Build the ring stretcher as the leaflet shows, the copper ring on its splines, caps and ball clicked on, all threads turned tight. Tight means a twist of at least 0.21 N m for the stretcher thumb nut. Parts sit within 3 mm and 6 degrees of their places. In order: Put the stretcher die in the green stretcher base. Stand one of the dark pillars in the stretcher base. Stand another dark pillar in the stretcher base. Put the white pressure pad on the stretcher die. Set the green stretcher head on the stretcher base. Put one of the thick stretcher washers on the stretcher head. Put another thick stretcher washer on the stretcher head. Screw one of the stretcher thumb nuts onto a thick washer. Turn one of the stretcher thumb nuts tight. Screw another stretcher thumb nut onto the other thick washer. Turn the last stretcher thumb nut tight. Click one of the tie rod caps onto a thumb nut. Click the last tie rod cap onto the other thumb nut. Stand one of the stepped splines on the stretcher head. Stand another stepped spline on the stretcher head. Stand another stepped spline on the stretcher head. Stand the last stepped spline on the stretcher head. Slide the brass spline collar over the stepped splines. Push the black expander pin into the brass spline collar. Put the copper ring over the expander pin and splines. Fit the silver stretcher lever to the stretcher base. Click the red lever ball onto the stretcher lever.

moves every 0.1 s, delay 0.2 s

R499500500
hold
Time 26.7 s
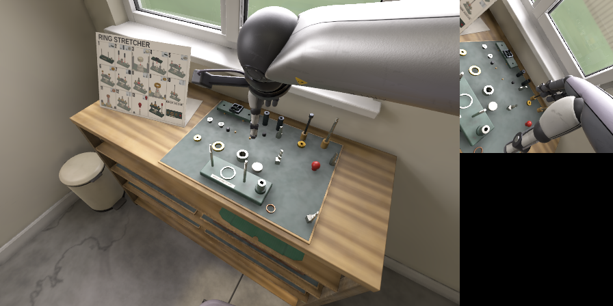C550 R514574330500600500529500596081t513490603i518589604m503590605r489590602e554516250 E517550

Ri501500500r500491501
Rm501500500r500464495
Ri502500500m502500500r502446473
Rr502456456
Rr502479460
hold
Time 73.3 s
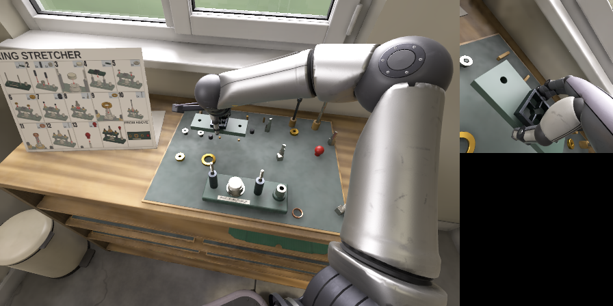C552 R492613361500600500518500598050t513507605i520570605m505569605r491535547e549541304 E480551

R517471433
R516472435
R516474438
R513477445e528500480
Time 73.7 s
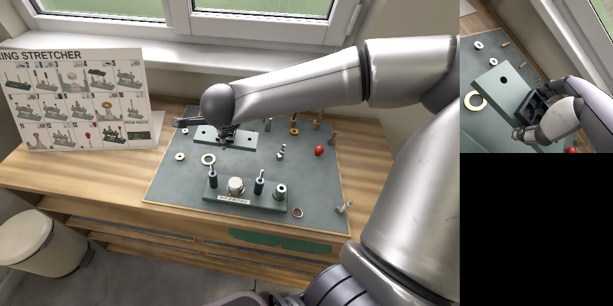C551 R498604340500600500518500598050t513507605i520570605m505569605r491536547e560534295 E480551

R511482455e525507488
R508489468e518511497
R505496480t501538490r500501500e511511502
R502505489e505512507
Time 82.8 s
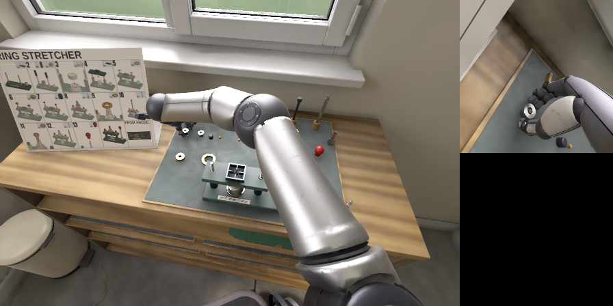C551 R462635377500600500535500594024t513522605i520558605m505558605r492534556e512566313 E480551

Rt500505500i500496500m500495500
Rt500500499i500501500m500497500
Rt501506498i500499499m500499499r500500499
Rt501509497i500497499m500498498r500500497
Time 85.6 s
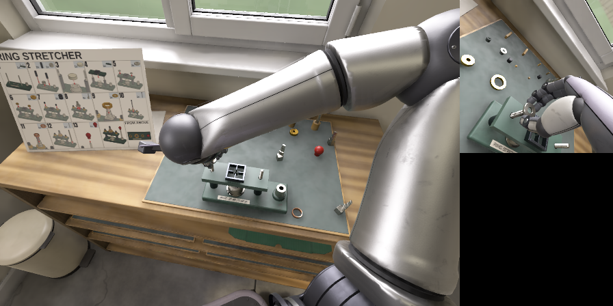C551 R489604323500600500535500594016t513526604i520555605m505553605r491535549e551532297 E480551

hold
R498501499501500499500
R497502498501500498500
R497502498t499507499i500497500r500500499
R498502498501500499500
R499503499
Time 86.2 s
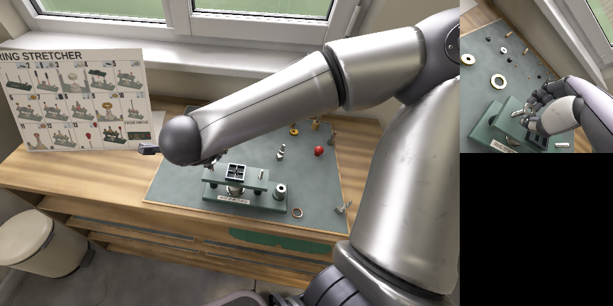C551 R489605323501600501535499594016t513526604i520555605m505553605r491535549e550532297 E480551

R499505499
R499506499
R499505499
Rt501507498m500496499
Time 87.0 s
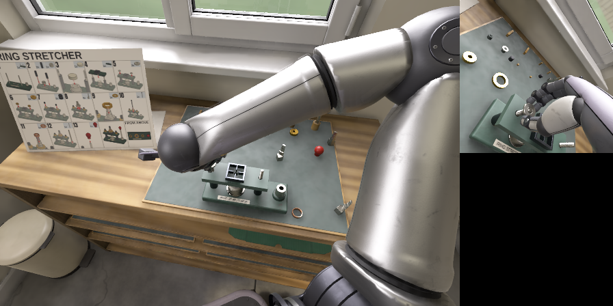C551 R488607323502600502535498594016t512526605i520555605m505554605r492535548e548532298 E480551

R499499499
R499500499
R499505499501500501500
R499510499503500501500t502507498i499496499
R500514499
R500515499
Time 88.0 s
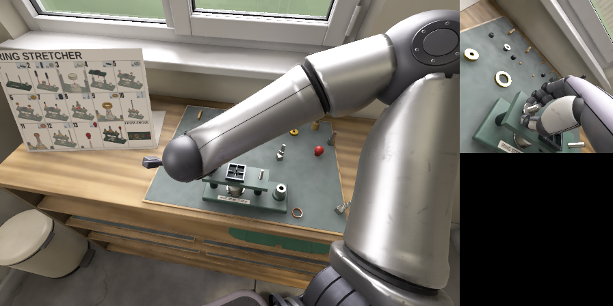C551 R488612323501600504535496594016t513526605i520555605m505553605r492535548e546533300 E480551

hold
R500502500500501500500t500503499i500498499m500498499
R500502500500502500500t501500500i500499500m500499500
Rt500498500i500501500m500501500
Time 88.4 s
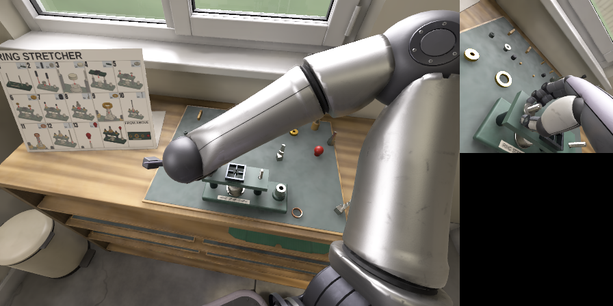C551 R488612323500600504535496594015t513527604i520555605m505553605r492535548e546533300 E480551

R499502499500502499500t500497500i500503500m500503500
R499502499500502499500t500496500i500504500m500504500
R499500500500503499500t500490501i500508500m500508500r500499502
R499491501t500488501i500506500r500499504
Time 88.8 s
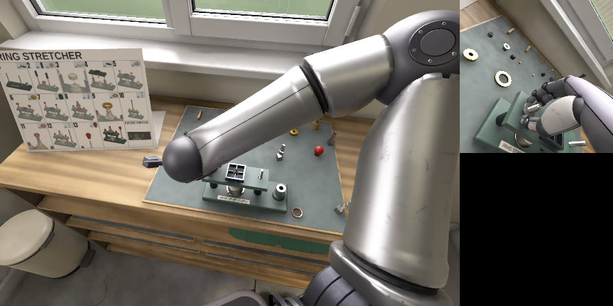C551 R488612323500600504536496593018t513526604i520557606m505555606r492535548e546533300 E480551

R498481504t500487501i500502500r500499505
R496475510500501500500r500499505
R494474517500501500500t500499500
R492482529499502500500t500502500m500499500r500500502
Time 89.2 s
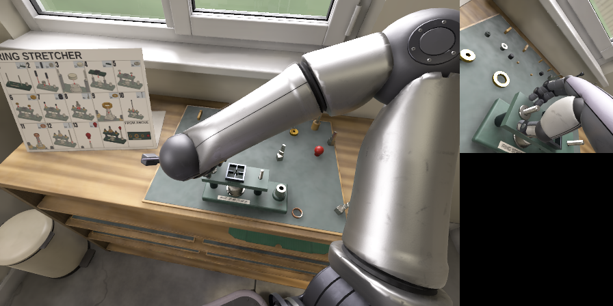C551 R488609323501600504539496592036t513515605i520563606m505563606r492534552e546532298 E480551

R489491540499503500500
R486503551499504500500t500502500r500500501
R484514558499505500500
R483523562499505501500
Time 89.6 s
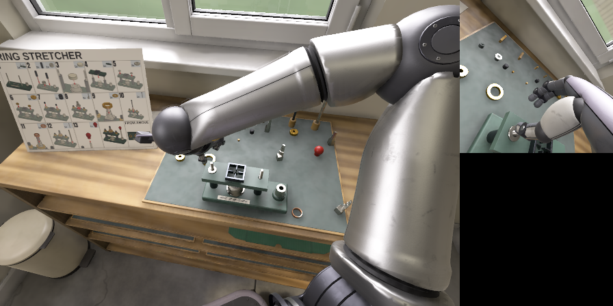C551 R486604333501600503541497591035t513515605i520563606m505562606r492534555e544533300 E480551

R484531563499505501500
R484536562500504501500
R485539560500504500500
R486540556500504500500
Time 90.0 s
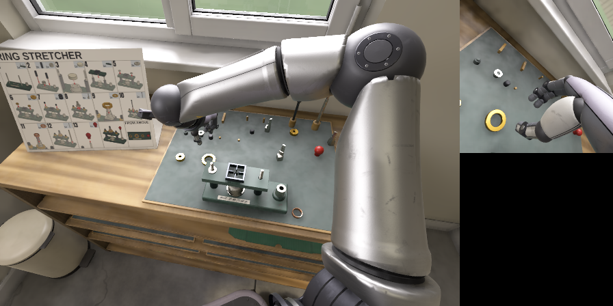C551 R481610350501600501545499589034t513516605i520563606m505562606r492534555e538539305 E480551

R487539549
R489535538500503501500
R492529527
R495519515
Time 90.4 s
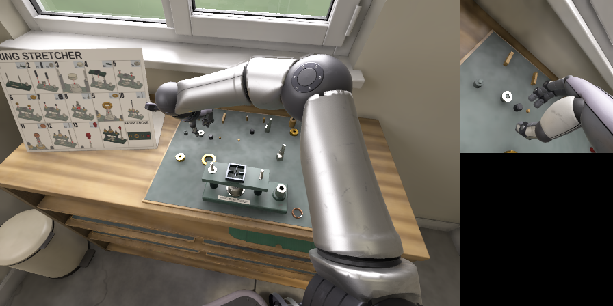C551 R477622368501600500549500587034t513516605i520563606m505562606r492534556e527550311 E480551

R498510507
hold
hold
hold
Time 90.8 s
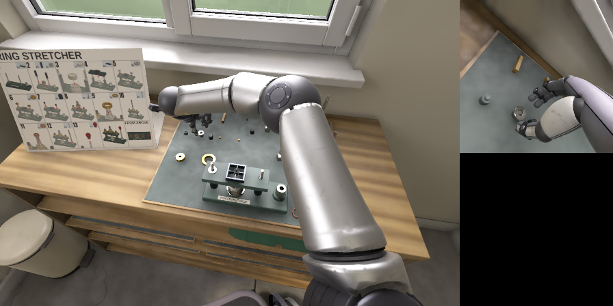C551 R475630375500600499551500586034t513516605i520563606m505562606r492534556e522558313 E480551

R499506499t500499500i500501500m500501500
R499513499
R499519499
R500519499
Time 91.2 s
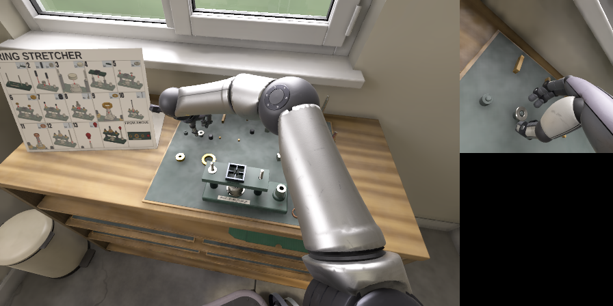C551 R475631375500600500551500586035t513516605i520563606m505563606r492534556e521558314 E480551

R500514499
hold
hold
Rm500501500
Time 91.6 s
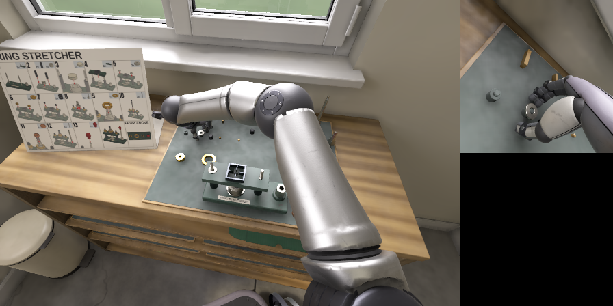C551 R475636375500600500551500586035t513515605i520563606m505563605r492534556e520562314 E480551

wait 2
R500497498t500505500i500494500m500495500
R500493498
R499492499t500505500m500495500
R499493499t500505500i499494500m500495500
Rt500505500i500494500m500495500
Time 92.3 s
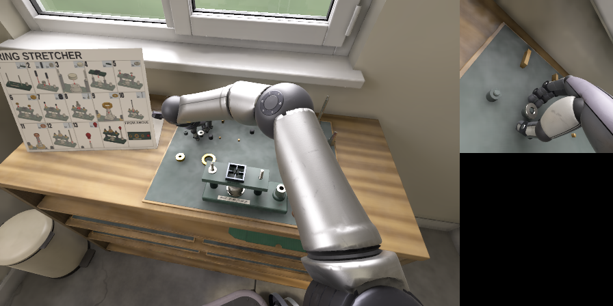C551 R475636375500600500551500586029t513518605i520560606m505560605r492534556e521561314 E480551

Rt500505500i500494500m500495500
Rt500505500i500494500m500495500
R500499499t500499500i500499500m500495500
Rt500502499i499497499m500499499
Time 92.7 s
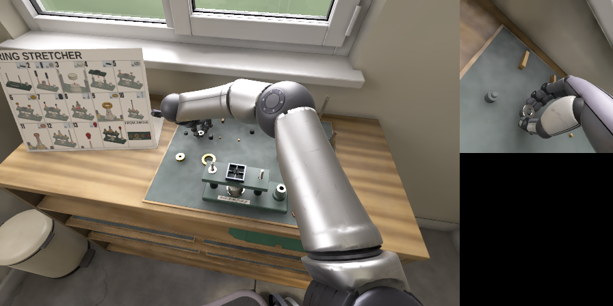C551 R475635375500600500551500586018t513523605i520554606m505554605r492534556e521561314 E480551

Rt500508498i499496499m500498499r500500499
Rt500510497i499495498m500498498r500500497
R500497499
R500488498t501508498m500497499
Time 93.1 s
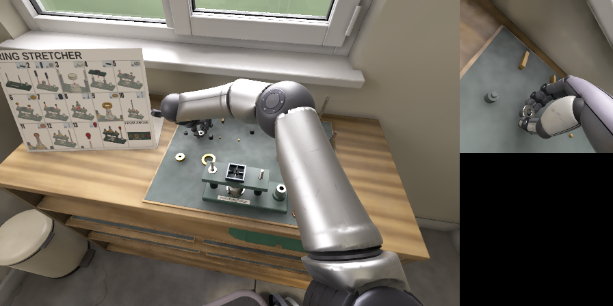C551 R475635375500600500551500586017t513523605i520552606m505552605r492534555e521561314 E480551

R502476496500501500500i499495499r500500498
R506464490500502500500r500500498
R512457482500505500500
R521455471500507500500r500500498
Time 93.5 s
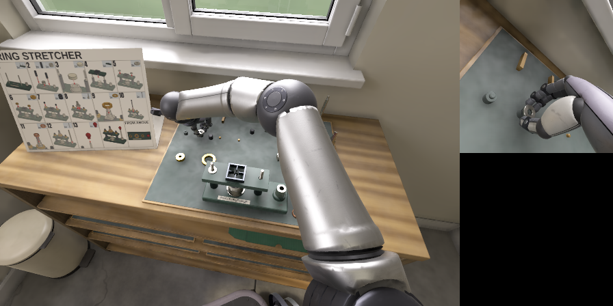C551 R475632375500600500551500586016t512524604i520552605m506553605r492534552e521559314 E480551

R528457461500510499500
R534462454500512499500
R537467449500513499500r500501499
R540472446500514500500e543474482
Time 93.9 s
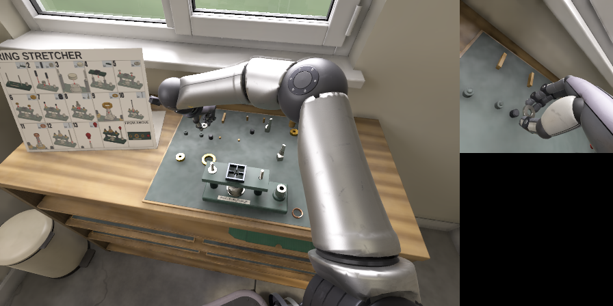C551 R481619368500600500556500583016t512524604i520552606m506553605r492534550e529549311 E480551

R541477444500515500500
R542481443499515500500
R542484443499515499500r500501499
R542487442499515499500
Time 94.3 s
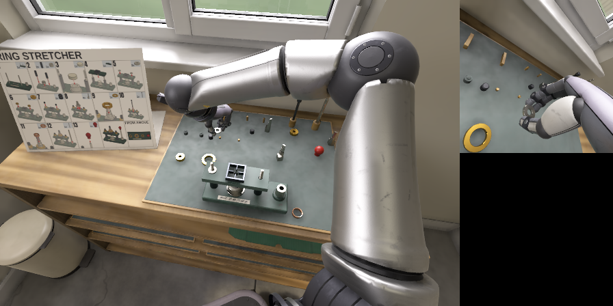C551 R492609352499600501567500574016t512524604i520552606m506553605r492535549e542539305 E480551

R542490442499515499500
R540493444499515499500
R537495449499514499500
R530498458499511499500
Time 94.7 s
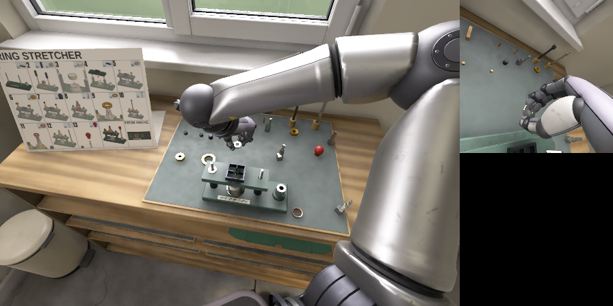C551 R505605334499600501578500562015t512524604i520552606m506553605r492536548e555535298 E480551

R523500467499509499500
R514501479
hold
hold
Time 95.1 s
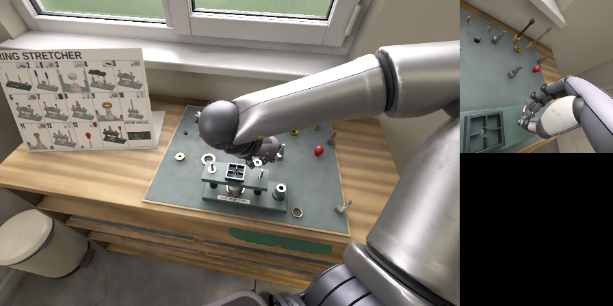C551 R516604320500600500586500552015t512524604i520552606m506553605r492536548e564534293 E480551

hold
hold
R499500500501500499500
R499500500502500499500
R499501500503500499500
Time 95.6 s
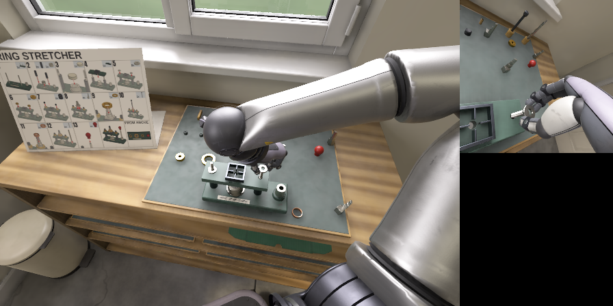C551 R518604317500600500587500549015t512524604i520552606m506553605r492536548e566534292 E480551

R499502500503500499500
R499504500
R499505500
R499506500
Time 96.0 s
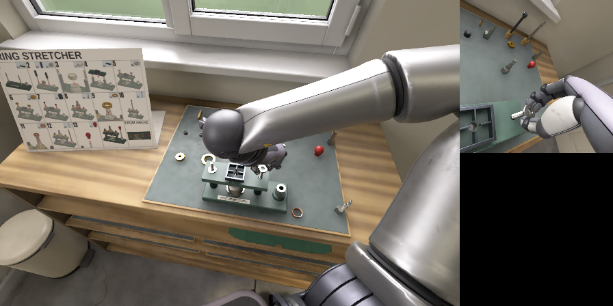C551 R518604318501600502587498549015t512524604i520552606m506553605r492536548e565533292 E480551

R499506499
R499504499
Rt502507498m499496498
hold
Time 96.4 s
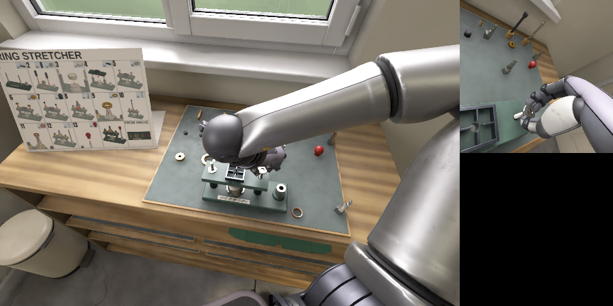C551 R518606318502600503587497549015t512524604i520552606m506553605r492536548e564534293 E480551

hold
hold
R499504499503500501500
R500509499506500502500
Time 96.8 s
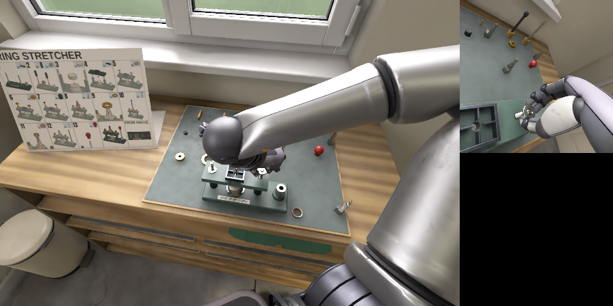C551 R518607318502600503587497549015t514524604i520552606m505552605r492536548e564534293 E480551

R500514499
R500516499
R499512499
R499507499
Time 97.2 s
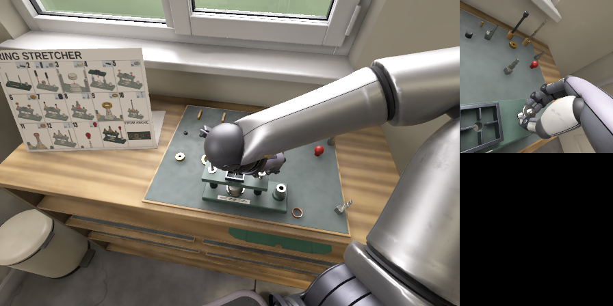C551 R518609318500600507587496549015t514524604i520552606m505552605r492536548e564534293 E480551

Rt500508498i499494498m500498499
hold
hold
R499501499500499500500t500504500i500497500m500499500
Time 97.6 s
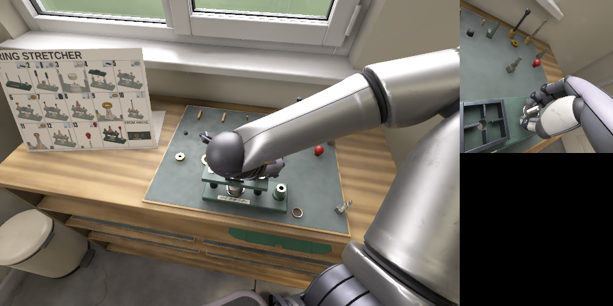C551 R518612318500600508587496549015t514524604i520552606m505552605r492536548e563535295 E480551

Rt501500500i500501500m500499500
R499501499500498500500t500498500i500501500m500501500
R500501500500498500500t500496500i499502500m500503500
R499501500500497500500t500495500i499503500m500504500
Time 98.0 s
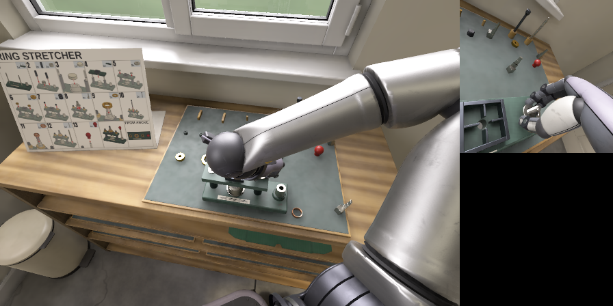C551 R518612318499600509587496549016t514524604i521553606m505553605r492536548e563535295 E480551

R499499500500497500500t499491500i500510499m500509500r500499502
R495492502500497500500t499489500i500511498m500509500r500499504
R489484505499496500500t498489500i500507499r500499505
R477477512499492499500t499496500i500502500m500502500r500499505
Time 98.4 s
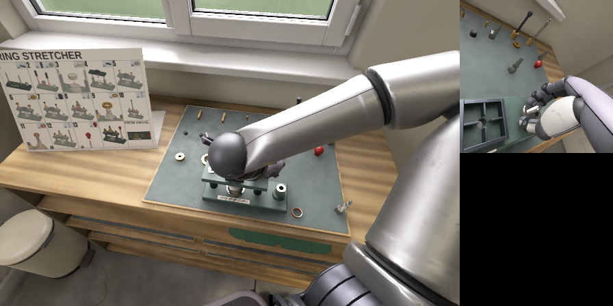C551 R518612318499600509585497552023t514521604i520557606m505557605r492535548e564535294 E480551

R465475519499488499500t500502501i500499501
R453478526498485499500
R445483530498482499500r500500501
R440490532498481499500
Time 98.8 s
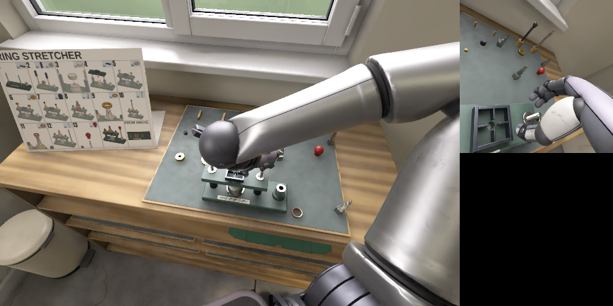C551 R511606322499600507580497559037t513514604i520564605m505563605r492534555e558532294 E480551

R439496533498480500500
R438502534498480500500
R438508534498479500500
R439516533498480499500
